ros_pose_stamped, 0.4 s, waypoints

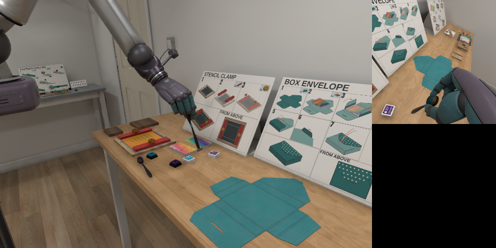R 537 -269 191, 34 2 -94, 9 -100 1, 8, tips 16 31 124, 16 62 125, 7 45 65, -10 41 58, -22 42 52. Base. Camera 119 -914 419, 50 80 -32, 83 -55 -8
pose: {position: {x: 0.5368, y: -0.2688, z: 0.1909}, orientation: {x: -0.984, y: -0.045, z: -0.172, w: 0.004}}
gripper: {position: 0.0076}
thumb: {thumb_x: 0.0155, thumb_y: 0.0309, thumb_z: 0.1241}
index: {index_x: 0.0156, index_y: 0.0621, index_z: 0.1251}
middle: {middle_x: 0.0067, middle_y: 0.0451, middle_z: 0.0651}
ring: {ring_x: -0.0104, ring_y: 0.0413, ring_z: 0.0576}
little: {little_x: -0.0217, little_y: 0.0416, little_z: 0.0522}
base: {forward: 0.0000, left: 0.0000, turn_left: 0.000}

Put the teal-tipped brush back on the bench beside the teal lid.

pose: {position: {x: 0.5149, y: -0.2715, z: 0.1258}, orientation: {x: -0.947, y: -0.046, z: -0.317, w: 0.013}}
gripper: {position: 0.0000}
thumb: {thumb_x: 0.0163, thumb_y: 0.0378, thumb_z: 0.1224}
index: {index_x: 0.0164, index_y: 0.0560, index_z: 0.1232}
middle: {middle_x: 0.0067, middle_y: 0.0450, middle_z: 0.0649}
ring: {ring_x: -0.0105, ring_y: 0.0415, ring_z: 0.0576}
little: {little_x: -0.0214, little_y: 0.0415, little_z: 0.0520}
base: {forward: 0.0001, left: -0.0001, turn_left: 0.000}
